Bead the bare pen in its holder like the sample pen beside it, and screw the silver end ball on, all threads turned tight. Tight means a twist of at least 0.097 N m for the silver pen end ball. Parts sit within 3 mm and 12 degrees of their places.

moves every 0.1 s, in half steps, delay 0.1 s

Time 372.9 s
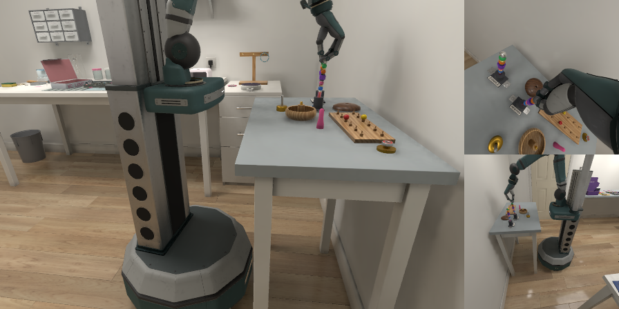C523 R576515488473596505596527494000t516548621i523550624m505545620e481422484

R494502503t500501500i500499500m501504503
R494500503t500500501
R496496502t500499500
R498492502
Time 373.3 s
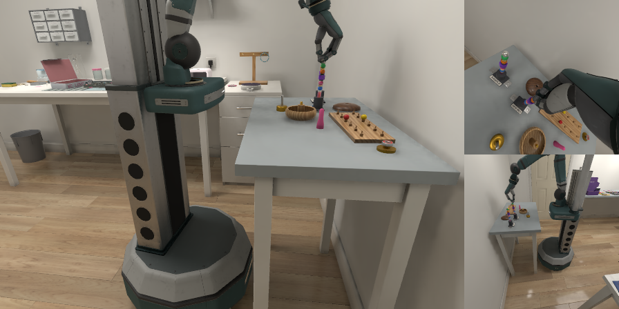C523 R574514488473596504596527494000t516548622i524552625m506545621e479422484

R502490500t499497501i499497499
R502488500t499498501
R504488500
hold
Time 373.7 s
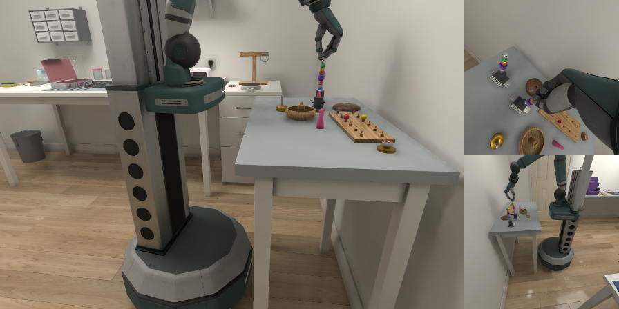C523 R574512489473596504596527494000t516548622i524553625m506545621e478422484

hold
Rm500503502
Rt499495502i499501500
Rt498483504i500515503m499498494
Rt499469505i498534503m498493476
Rt496449502i495539501m499496462
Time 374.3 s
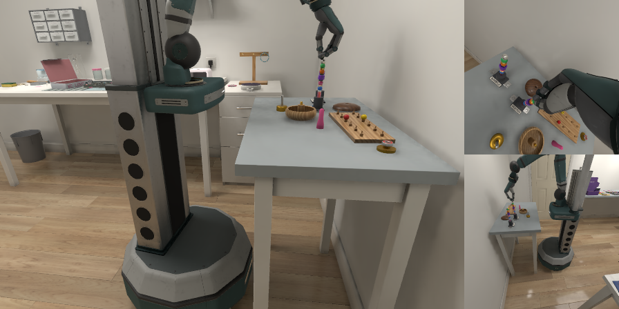C523 R575512489473596504596527494000t517546623i524557626m505544620e478422484

Rt499456498i493534496m501502463
Rt501470496i494523495
Ri495512496
Rt500493498m501501497
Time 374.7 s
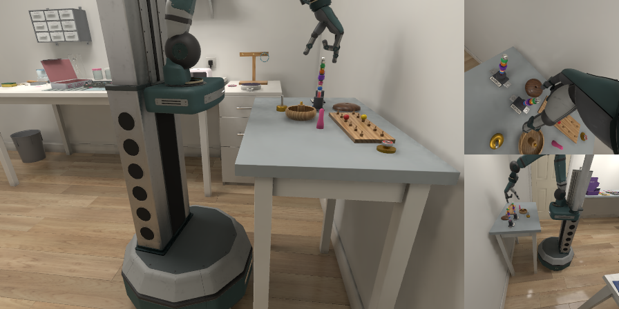C523 R575512489473596504596527494062t515494624i518600625m506542577e478422484

hold
Rt500498500
R500500500498496500500t500515501i500484500
R502504500496488502500t500518498i500482497
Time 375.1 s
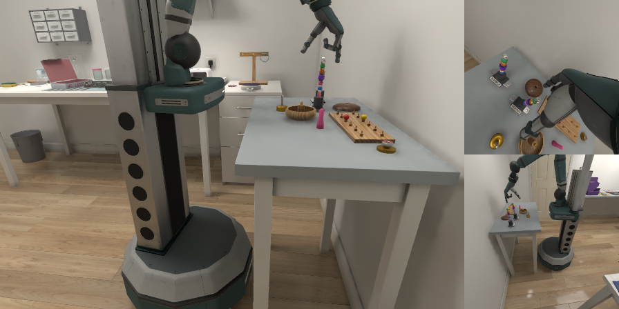C523 R575512489473596504596527495071t515488623i515605624m506543574e478422484

R502506500492482505500i500484493
R502506500492478505500t500509493i501486484
R502506502492478505500t501511486i501488487
R502506502492480505500t501512486i501490491
